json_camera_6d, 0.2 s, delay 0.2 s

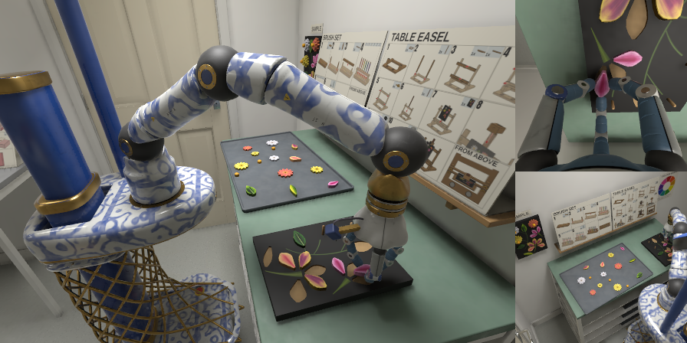R 221 190 484, 5 87 48, 32 -47 82, 24, tips 0 -19 147, 18 11 146, -18 11 146. Base. Camera 470, -6 -87 -49
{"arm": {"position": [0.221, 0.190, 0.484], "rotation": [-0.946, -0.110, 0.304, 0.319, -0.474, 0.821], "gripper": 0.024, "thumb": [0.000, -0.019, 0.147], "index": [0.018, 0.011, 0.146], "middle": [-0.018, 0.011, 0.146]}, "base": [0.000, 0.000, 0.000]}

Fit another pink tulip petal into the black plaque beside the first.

{"arm": {"position": [0.221, 0.193, 0.485], "rotation": [-0.946, -0.108, 0.306, 0.320, -0.473, 0.821], "gripper": 0.010, "thumb": [0.000, -0.016, 0.146], "index": [0.015, 0.009, 0.145], "middle": [-0.015, 0.009, 0.145]}, "base": [0.000, 0.000, 0.000]}
